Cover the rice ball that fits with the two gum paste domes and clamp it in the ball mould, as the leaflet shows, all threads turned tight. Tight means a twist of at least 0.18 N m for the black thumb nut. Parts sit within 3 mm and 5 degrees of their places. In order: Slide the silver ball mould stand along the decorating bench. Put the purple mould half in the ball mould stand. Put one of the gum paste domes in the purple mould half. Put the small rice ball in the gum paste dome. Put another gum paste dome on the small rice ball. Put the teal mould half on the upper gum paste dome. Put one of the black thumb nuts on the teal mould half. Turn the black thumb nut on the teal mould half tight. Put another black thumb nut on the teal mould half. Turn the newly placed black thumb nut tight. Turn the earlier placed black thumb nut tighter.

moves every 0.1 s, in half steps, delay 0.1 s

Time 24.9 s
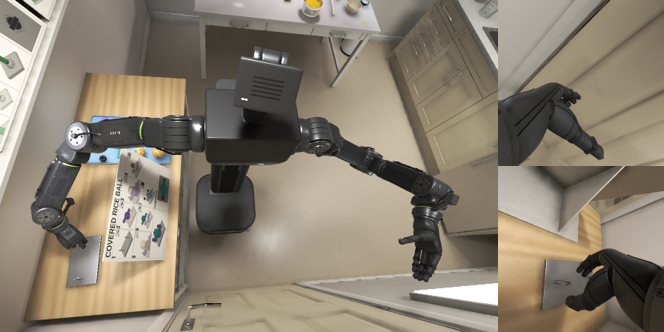C567 R368766268468594486579517441044t513511605i520567606m505568605r491534556l482533550e399684338 L622638250415503447447481583081t513510603i518411604m503411605r489410602l476412586e644693340

R497550490
R500550496
R502542500
R502528502
hold
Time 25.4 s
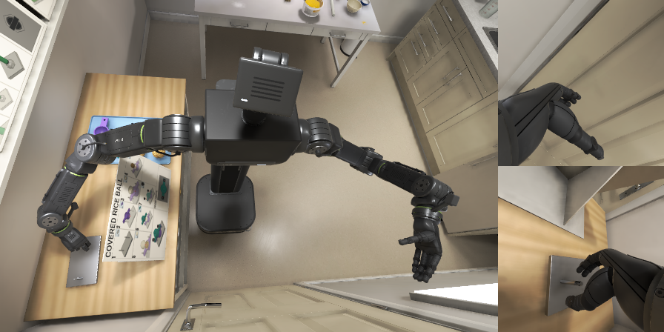C567 R368776267468594486579517441044t513511605i520567606m505568605r491534556l482533550e403692333 L621638250415503447447480583081t513510603i518411604m503411605r489410602l476412586e644692340

hold
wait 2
Rt500505500i500495500m500495500
hold
Rt500505500i500495500m500495500
Rt500505500i500494500m500495500
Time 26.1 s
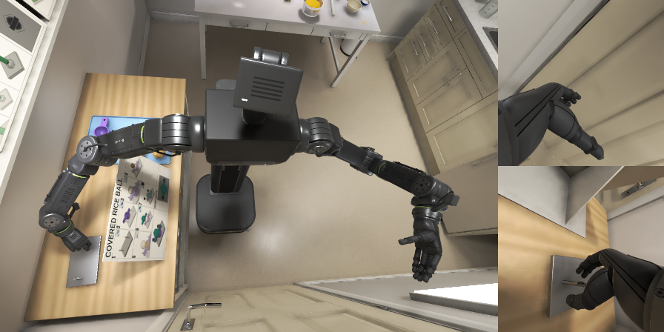C567 R368776267468594486579517441036t513515605i520563606m505563605r491534556l482533550e403693332 L621638250415503447447480583081t513510603i518411604m503411605r489410602l476412586e644693340

Rt500504500i500494500m500495500
Rt500504500i500494500m500495500
Rt500505500i500494500m500495500
Rt500505500i500494500m500495500
Rt500505500i500494500m500495500
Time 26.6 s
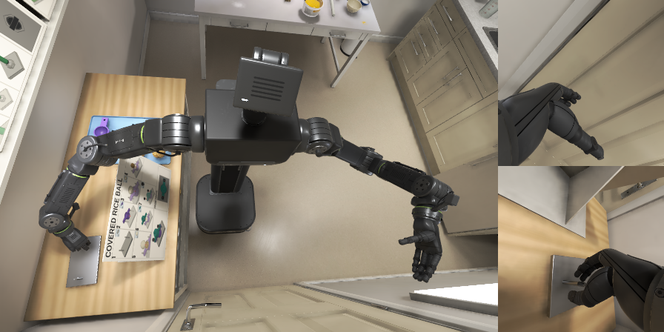C567 R368776267468594486579518441023t513520605i520555606m505557605r491534556l482533550e403693332 L621638250415503447447480583081t513510603i518411604m503411605r489410602l476412586e644693340

Rt500505500i500494500m500495500
Rt500505500i500494500m500495500
Rt500505500i500494500m500495500
Rt500505500i500494500m500494500
Rt500506500i500498499m500494500
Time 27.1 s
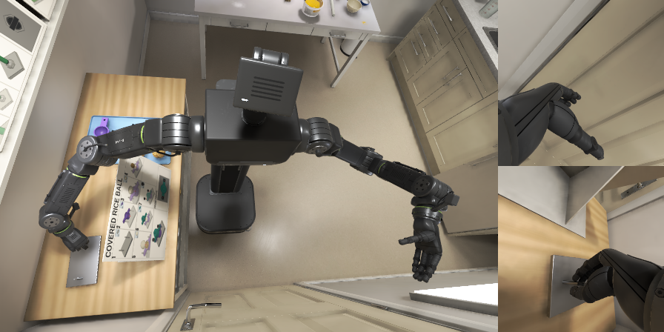C567 R368776267468594486579517441008t513528605i520547606m505549606r491534556l482533550e403693332 L622638250415503447447480583081t513510603i518411604m503411605r489410602l476412586e644693340

Rt500506500m500494500
Rt500502499i499496499m500498499
Rt501511495i498491497m499495496r500500499l501500499
Rt502519491i497487495m499491494r500500497l501500498
hold
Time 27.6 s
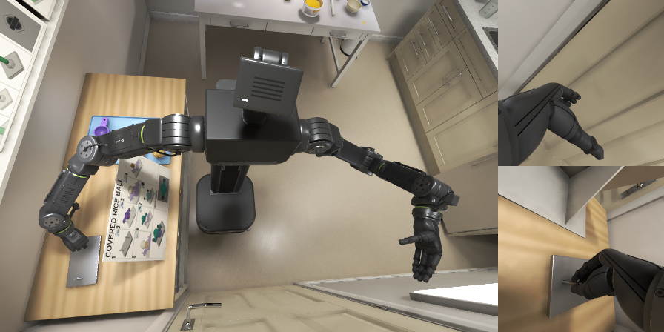C567 R368776267468594486579518441000t513532604i520543606m505545605r491534555l482533550e403693332 L622638250415503447447480583081t513510603i518411604m503411605r489410602l476412586e644693340

Ri497491497l501500498
Rr500500498l501500498
Ri497491496r500500498
Rt502519492m499490495r500500498l500500498
Rt502520491i497490495m499489494r500500498l500500498
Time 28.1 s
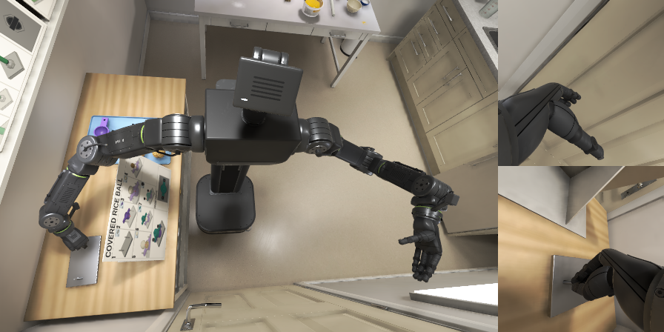C567 R368776267468594486579517441000t513533604i520540605m505545605r492533552l483533547e403693332 L621638250415503447447481583081t513510603i518411604m503411605r489410602l476412586e644693340

Rt502523489i496490495m499488493r500500498
Rt503524488i496490495r500500498l500500498 B494500500
Rr500501498 B484500500
Rl500501499 B472500499
Rl500501499 B460500498
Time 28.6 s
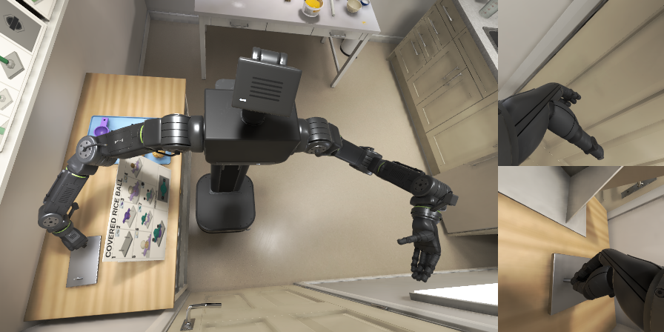C567 R367776268468594486578518440000t512538603i520539604m506543604r492534549l482533544e403693338 L621639252416503447447480582081t513510603i518411604m503411605r489410602l476412586e643693346

Rt504518491m498489494r500501499 B450500497
Ri497490495l500501499 B442500497
Rm498485493r500501499 B436501497
Ri498492496 B432500497
Rt505512493r500501499 B431500498
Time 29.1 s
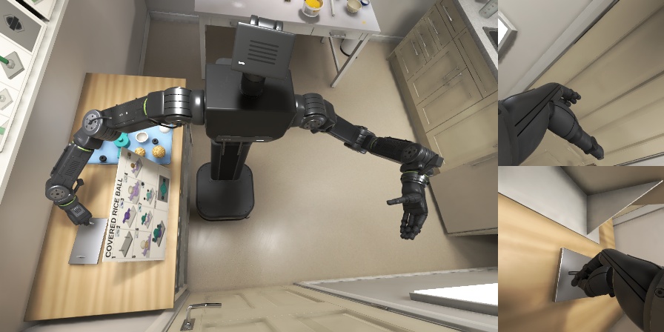C567 R365776298468594486578517439000t511545600i518537604m504547606r492535547l482535543e401693369 L618638281415503447448481583081t513510603i518411604m503411605r489410602l476412586e641693375

Rm499483491 B432500498
Rt506514492i500492496 B435500499
Rt506507497i502496498m498488493r499501499l500501499 B441500499
Rt504499501i503500501m499493497r499501498l500501498 B448500499
Rt502494502i502504502m499496498r500501499l500501499 B457500499
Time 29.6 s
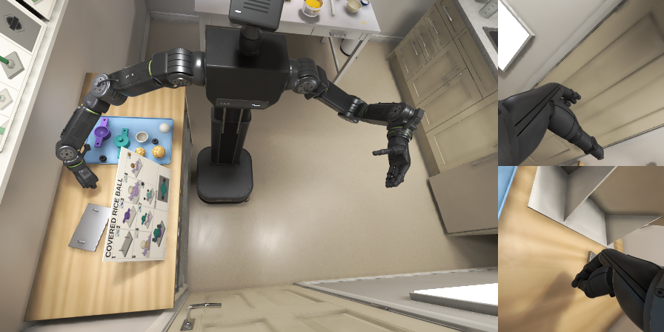C567 R363776335468594486578517439000t511543601i518536603m507546607r491536546l481535542e399693402 L616638315415503448448481583081t513510603i518411604m503411605r489410602l476412586e639692405

Ri502504502r500499502l501499502 B468500500
Rt502495501m499496498r500499503 B480500500
Rr500499504l501498503 B491500500
Rl500499502
Rm500497499r500499502
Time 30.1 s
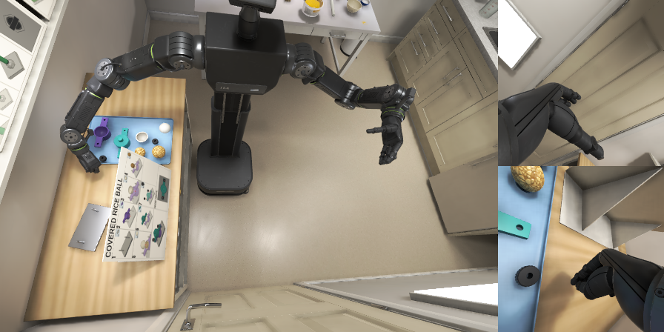C567 R362776347468594486578517439000t511540601i520538604m505545606r492535549l482534544e398693411 L615638326415503448448481584081t513510603i518411604m503411605r489410602l476412586e639692415

Rl500500501
hold
hold
R501486494499510492500t501496502i501502501
R503476479500520482500t501490503i502508503m500504500r500500501l501500501
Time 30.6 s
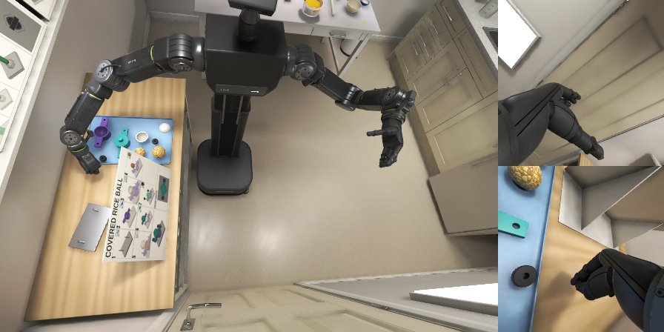C567 R362776346468594486578517439000t511540601i520538604m505545607r492534550l482534546e398693411 L615638325415503448448481583081t513510603i518411604m503411605r489410602l476412586e639693415

R506466467500528474500t501478503i503519504m500517501r500499502l500500501
R507462463500532470500t501472502i502526502m500522501r500498503l500500501
R507460463500534470500t500478500i500522500m500517499r500499503l500500501
R505460463498534468500t500488500i499515499m500511498l500500501
R505460465498534468500i498507498l500500501
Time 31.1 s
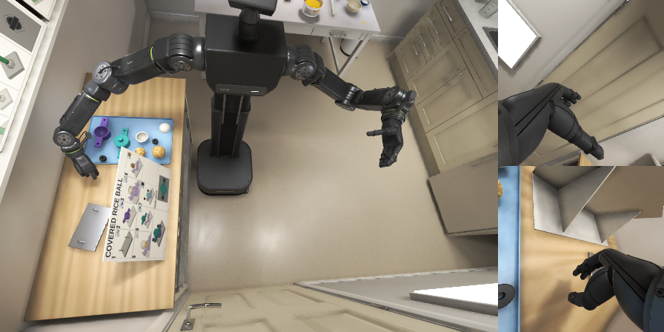C567 R364770339483598491566505425040t512512604i522564607m505566607r492533554l482534547e398692406 L615638325415503448448480583081t513510603i518411604m503411605r489410602l476412586e639693415

R505460465498534468500r500500501l500500501
R507460463500536468500t501500500m500501500l500500501
R507460463500536468500m500499499r500501501l500500501
R507460463500536468500t501501501m500499500l500500501
R505460465498534468500
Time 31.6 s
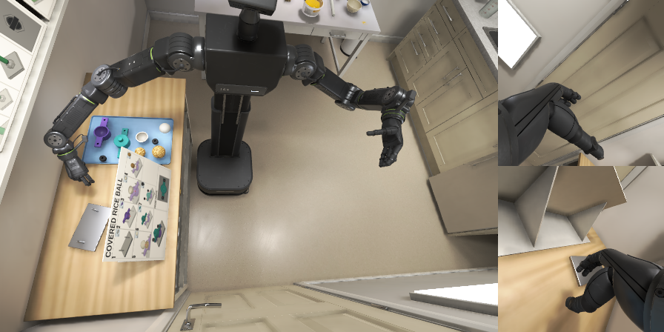C567 R365763332502600493547493412047t512510604i520568606m505569605r492533555l482534548e398691403 L615638325415503448448480583081t513510603i518411604m503411605r489410602l476412586e639693415

R505460465498534470500
R505460465498534470500
R507460465500534470500
R507460465500536468500
R507460465498536468500
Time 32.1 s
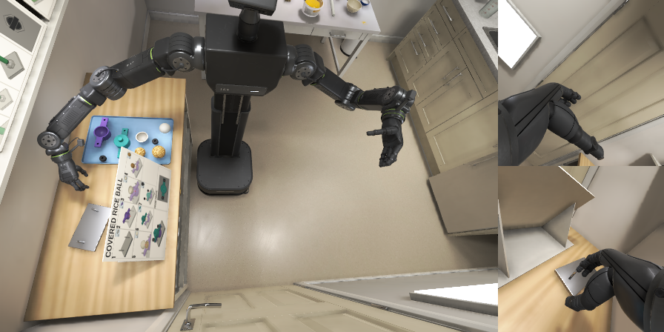C567 R367754324524597489519485403046t513510605i520568606m505569606r492534555l481534549e398690400 L615638325415503448448481583081t513510603i518411604m503411605r489410602l476412586e639693415

R507462465498536468500
R505462465498534468500
R507462465498534468500e496490499
R507462465498534468500
R508462467500534468500
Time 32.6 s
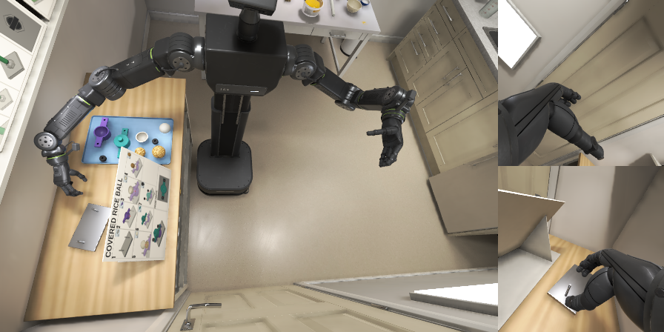C567 R369747317540590482493483402046t513510605i520568606m505569606r492534555l481534549e398690399 L615638325415503448448481583081t513510603i518411604m503411605r489410602l476412586e639693415

R508462467500536468500
R508462467500536468500
R508462467498536468500
R508462467498534468500
R508462467498534470500
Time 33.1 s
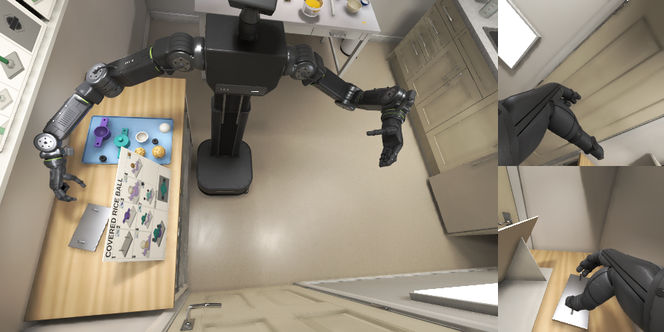C567 R371739309553579470466488407046t513510605i520568606m505569606r492534555l481534549e397687401 L615638325415503448448481583081t513510603i518411604m503411605r489410602l476412586e639693415

R510462468498534470500
R510464468498534470500
R509468475499530474500
R506478483500520482500
hold
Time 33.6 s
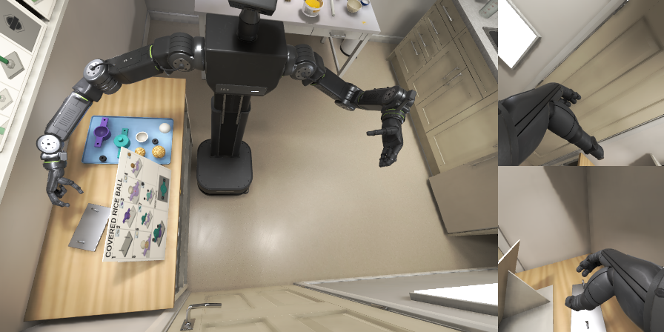C567 R373731302560567456443497418046t513510605i520568606m505569606r492534555l481534549e395684402 L615638325415503448448481583081t513510603i518411604m503411605r489410602l476412586e639693415

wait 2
R500498502
hold
R500502502 L501502504
R502510502e498508498 L501512504e500512500
R502524502e498522500 L500526502e500526500
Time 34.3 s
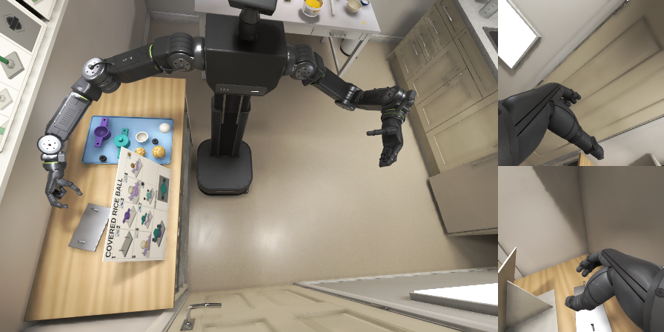C567 R373730300561564454440500420046t513510605i520568606m505569606r492534555l481534549e395684402 L615639325415503448448481583081t513510603i518411604m503411605r489410602l476412586e639693415

R500540502e498540500 L502542502e500542500
R500556502e502556498 L502556502e498554500
R500566502e503566496 L503566504e494564503
R502562502e504564497 L501564504e496562501
R502558502e502558500 L501558504e498558500
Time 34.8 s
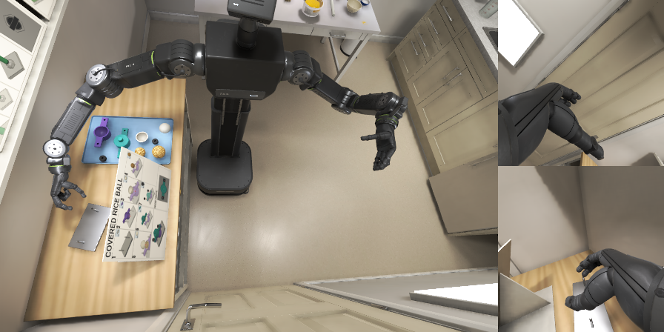C567 R373740300561564454440500420046t513510605i520568606m505569606r492534555l481534549e395694402 L615649325415503448448480583081t513510603i518411604m503411605r489410602l476412586e638704415

R501554504e500556500 L500554502e500554500
R501554504e500554500 L500554502e500554500
R500552502e500554500 L500554502e500554500
R500552502e500554500 L501554504e500554500
R500550502e500554500 L501552504e502552500
